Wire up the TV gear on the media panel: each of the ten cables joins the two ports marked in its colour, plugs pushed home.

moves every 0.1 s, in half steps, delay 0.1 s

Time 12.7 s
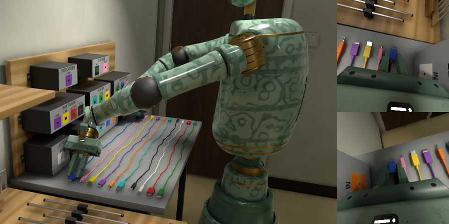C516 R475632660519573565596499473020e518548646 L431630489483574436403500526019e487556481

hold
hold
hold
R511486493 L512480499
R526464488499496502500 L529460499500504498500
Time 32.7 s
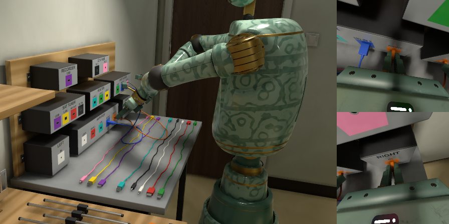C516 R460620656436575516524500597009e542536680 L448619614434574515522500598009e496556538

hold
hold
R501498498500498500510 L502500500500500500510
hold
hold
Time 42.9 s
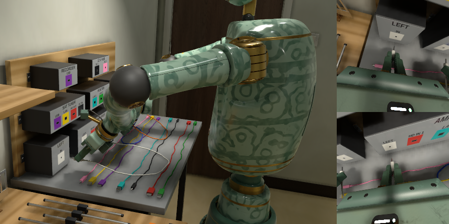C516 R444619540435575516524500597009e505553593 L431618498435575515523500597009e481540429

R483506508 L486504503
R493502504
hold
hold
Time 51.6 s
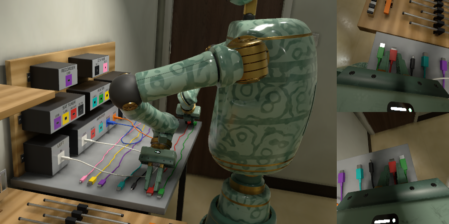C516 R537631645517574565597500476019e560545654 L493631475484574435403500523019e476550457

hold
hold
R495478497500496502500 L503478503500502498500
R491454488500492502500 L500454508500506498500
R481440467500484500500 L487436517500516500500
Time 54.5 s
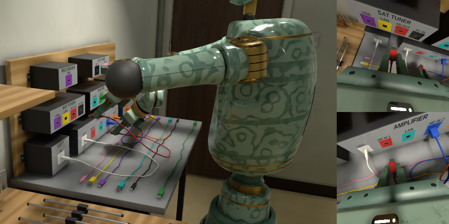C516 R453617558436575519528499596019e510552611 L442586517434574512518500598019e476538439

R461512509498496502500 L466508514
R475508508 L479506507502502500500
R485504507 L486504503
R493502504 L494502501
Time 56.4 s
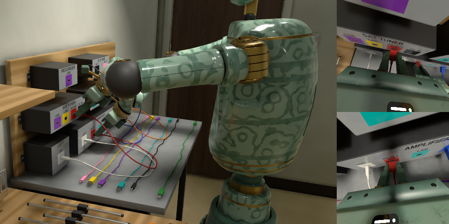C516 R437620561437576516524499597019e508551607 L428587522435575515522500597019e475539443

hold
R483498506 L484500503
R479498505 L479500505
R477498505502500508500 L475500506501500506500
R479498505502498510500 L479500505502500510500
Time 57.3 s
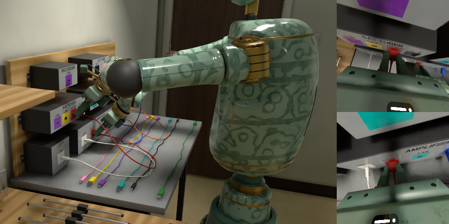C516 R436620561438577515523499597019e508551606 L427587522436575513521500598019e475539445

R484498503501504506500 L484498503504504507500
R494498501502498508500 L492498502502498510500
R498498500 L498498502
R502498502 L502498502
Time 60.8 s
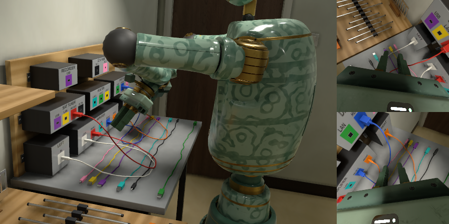C516 R487596614470575560589500545026e531532643 L463590495446574460440499580026e472522454

R560496579500542500500 L524540480498462498500
R555510574500540500500 L521544483500462500500
R551526564500540500500 L517548486500462500500
R547542555500540500500 L514550489500462500500
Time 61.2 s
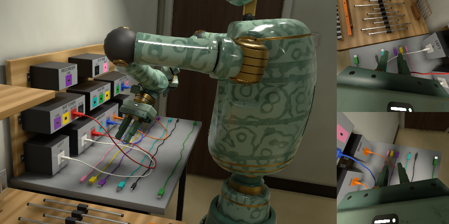C516 R499595631489575566599500517026e543529651 L469598491460574446420500560026e472523460

R543558546502540500500 L512552491500462500500e500540510
R537570537500538500500 L511550494502464500500
R528568526500532500500 L511542494502470500500
R522556518500524500500 L509532496500476500500
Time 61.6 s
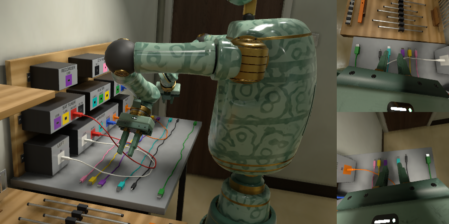C516 R508607641508574566599500487026e546533652 L471609489476574437406500535026e472531463

R512534510500514500500 L505518497500486500500
R507514503 L503508497
R502500500
hold
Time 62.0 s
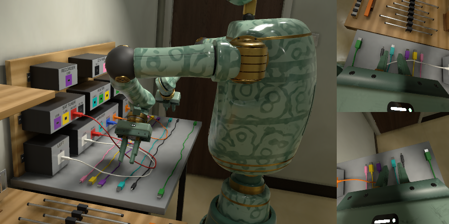C516 R512615644516574565597500475026e546537651 L472614488484574435403500524026e472534464

L500498502500500500500
hold
hold
hold
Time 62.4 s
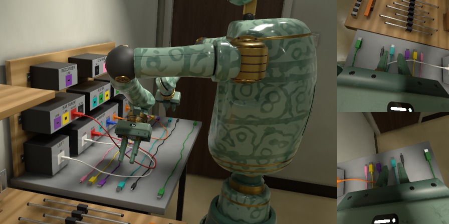C516 R512615644516574565597500476026e546537651 L472614488484574435403500524026e472534464

hold
L498500498
hold
L500500500
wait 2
R503524512 L500514490
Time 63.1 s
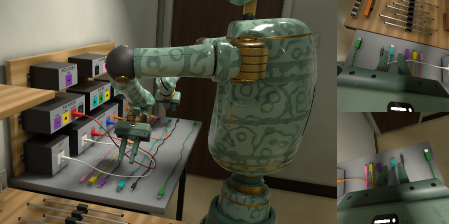C516 R512615644516574565597500476026e546537651 L472614488484574435403500524026e472534464

R506548525 L498532480500502500500
R507560531 L494546473500504500500
R506560529 L494550471
R504552520 L498548474500502500500
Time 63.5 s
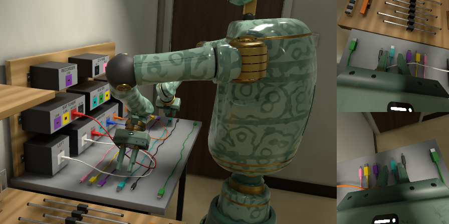C516 R513625649517574565597500475026e547541651 L471622484483574435403500525026e473539462

R503536512 L498540482
R501518504 L500532490
L499524494
R502504500498500500500 L500512498
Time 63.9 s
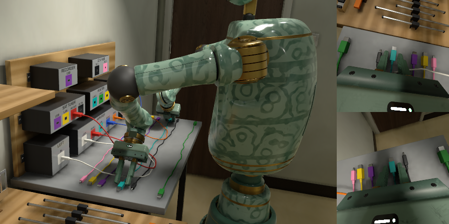C516 R513631651516574566597500476026e547545650 L471630480483574435403500525026e474546459

hold
R502504500498500500474 L500502500502502500475
hold
R496504501
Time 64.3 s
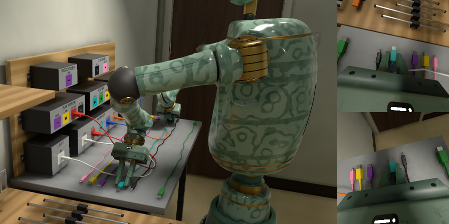C516 R514631651517574565597500476014e547545650 L470630480482574435404499526014e474546459

hold
hold
hold
R507482496 L513480501
R522462489 L531458501e493470495
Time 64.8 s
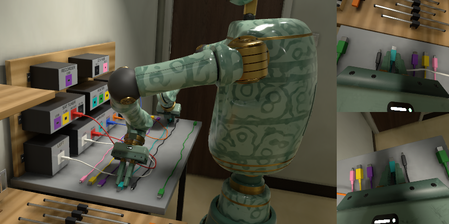C516 R514631651517574565597499476014e547545650 L471630480482574435404500526014e474547458

R555456480 L558446495500502500500e492462500
R584462471 L586450489498504500500e492464512
R595472469502500500500 L597456487498506498500
R594478469 L598462489498506498500
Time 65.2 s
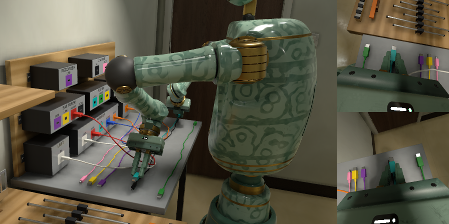C516 R526623646515575565597501476014e555541654 L484620479480575436404499529014e473539458

R582482472 L588468489498506498500
R561486472500498498500 L568472493498506500500
R520488461500486498500 L536472504500512500500
R480488447500474500500 L504472520500522498500e500482529
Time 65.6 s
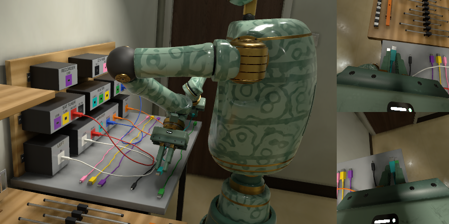C516 R541619639514575565598500478014e563540656 L501613477476574437406499535014e472534467

R451490437500466500500e423512476 L477470534500530498500e501480522
R440490433500464500500 L460468542500536500500e502478516
R436488432500464500500 L454468543500538500500e500472508
R435490430500462500500 L453468545500540500500e501476504
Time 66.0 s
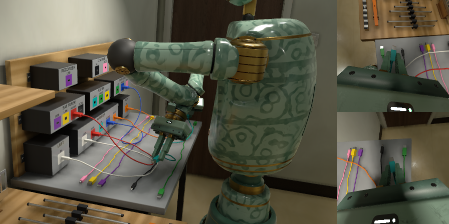C516 R531617626498574567600500503014e549543652 L495607485463574444417500555014e472530471

R435490430500462500500 L453470545500540502500
R435490430500462500500 L453470545500538502500
R437490430500462500500 L457470544500536500500
R437488430500462500500 L459470544502536500500
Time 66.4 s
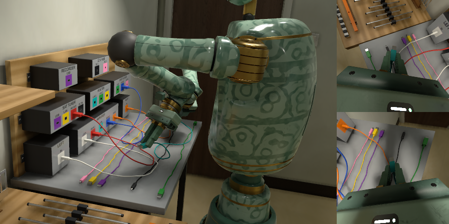C516 R516615611480574564595499531014e533544643 L485600495449574457436500577014e472525471

R439488429498464502500 L460472542502534502500e498508472
R437490428498464502500 L460472542500534502500
R439490428500462500500e474518467 L460472542500534500500
R437490430500462500500e479518472 L460472544502536500500
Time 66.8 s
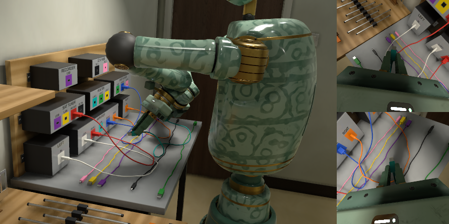C516 R502613596463574556583500555014e523546634 L477594504439574471457500591014e472525466

R436492434500462500500 L462472543502536500500
R435494439500462500500 L462472543500534500500
R431498448498462502500 L462472543500534502500
R425504457498462502500 L462472543502536502500
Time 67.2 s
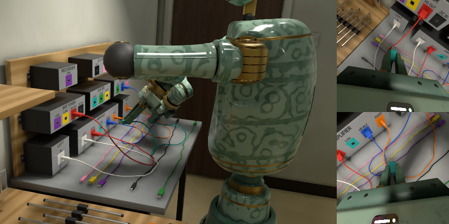C516 R488612583449574544565499576014e519549627 L468588514435575487482501598014e472531459

R421510468498462500500 L462472543502536502500
R415514478500462500500 L460472544500536502500
R411518487500462500500 L459476544500532500500
R410522491498464500500 L458480540502530500500
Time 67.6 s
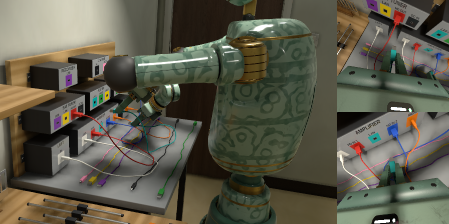C516 R470614577439574528542499591014e518548626 L460582523433574504507501600014e473538452

R416522498498472500500 L452490535502524500500
R427520504500482500500 L451498529502518502500
R446514508500490500500 L460504521502510500500
R463510508 L470506513
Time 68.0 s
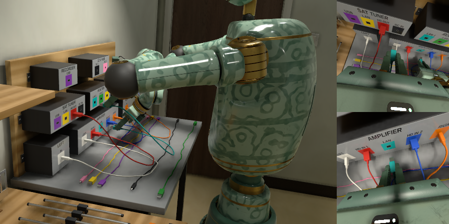C516 R453619576436575517525499597014e516546625 L449580530435574515523500597014e474541450

R475508508 L481506508
R485506505 L489506505
R493502504 L494502501
hold
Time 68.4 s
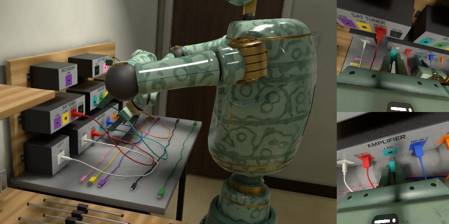C516 R448621578435575516524500597014e515546624 L445581531435574515523500597014e474542451

hold
hold
hold
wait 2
R492498502e495492495
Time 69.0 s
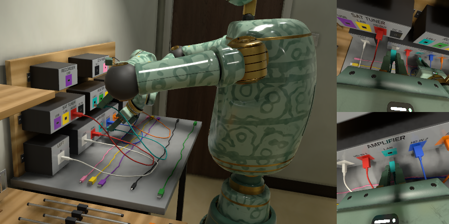C516 R448621578435575516524500597014e515546624 L445581531435574516523500597014e474542450

R482498504
R480498502502498500500
R482498502
R482498504
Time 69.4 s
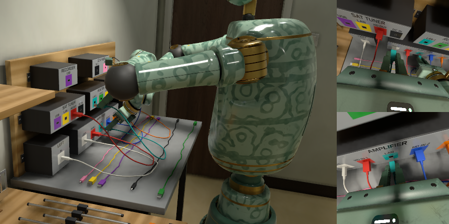C516 R444621578435575516523499597014e514545622 L445581531435575516523500597014e474542450

R484498503
R489498505
hold
L500500500
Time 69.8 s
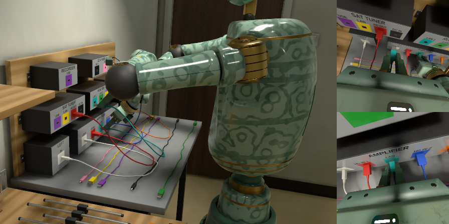C516 R442621579436575516523499597014e513545621 L445581531435574516523500597014e474542450

hold
hold
R489498505
R481498506
R477500505501502506500
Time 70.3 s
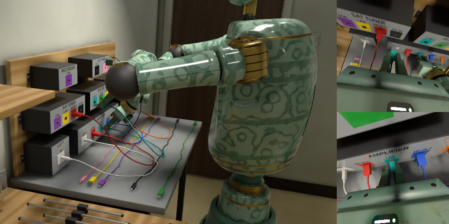C516 R442621579436575516523499597014e513545621 L445581531435574516523500597014e474542450

R477500505502500508500
R479498507500496502500 L498500500500502500500
R477498507499496496500
R477498507500502498500 L496502501500500500500
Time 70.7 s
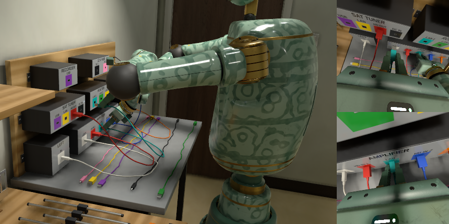C516 R441621579436575515522499597014e513545621 L446581531435574516524500597014e474542450

R479498505500508502500
R486498503501504506500
R495498503502498508500
R500498502
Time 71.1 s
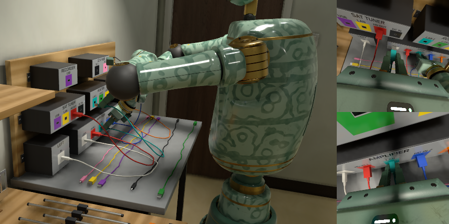C516 R441620579438576516525500597014e512544620 L446581531435574516524500597014e474542450

R504498499
R504498499
R504498499500500502500
hold
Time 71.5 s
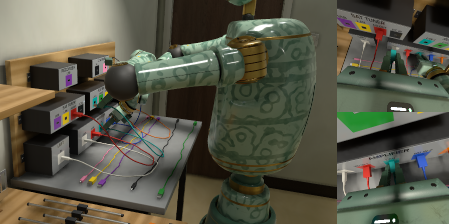C516 R441621579436575516523499597014e513545621 L445581531435574516524500597014e474542450

hold
R504498499500500500510
hold
hold
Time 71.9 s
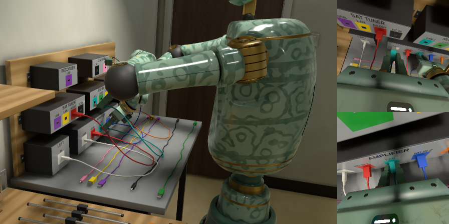C516 R441621579435574516523500597024e513545621 L445581531435574516524500597014e474542450

hold
R510488498
R527470494
R551454497500504500500
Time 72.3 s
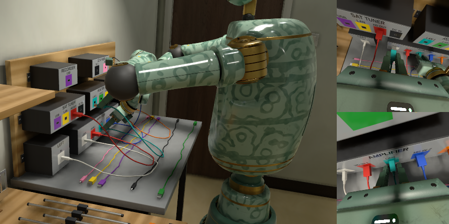C516 R442620579435574516523500597024e513545622 L445581531435574516524500597014e474542450

R575446504500512500500e515472530
R584456518500522500500e517478529 L504500509
R583478535500532500500 L506502529
R582496545500538500500 L510506553
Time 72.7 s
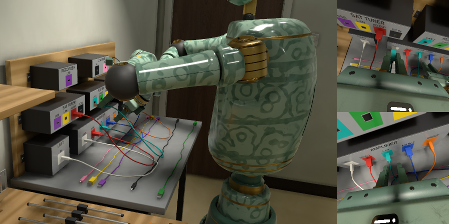C516 R456610580436574521531500595024e517540628 L445581532435574516524500597014e474542451

R580502548500540500500 L514508575
R583504549500540500500 L517508586
R582504547500540500500 L515510587
R582504547502540500500e510504510 L507512576
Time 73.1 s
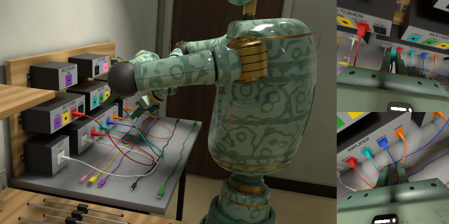C516 R473609589445574538556500583024e521542633 L448583546435575515523500597014e474543466

R584504547502540498500 L493512559
R582502547500540500500 L482512537
R583504549500542500500 L478510519
R581506552500542500500 L479508509
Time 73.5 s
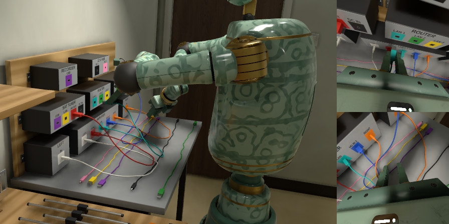C516 R491610599457574552577500563024e525542636 L447586560435575515523500597014e476545479

R579506552502540498500 L484504503
R580506554502540498500 L492502502
R576506557500540500500 L496500501
R577508559500542500500
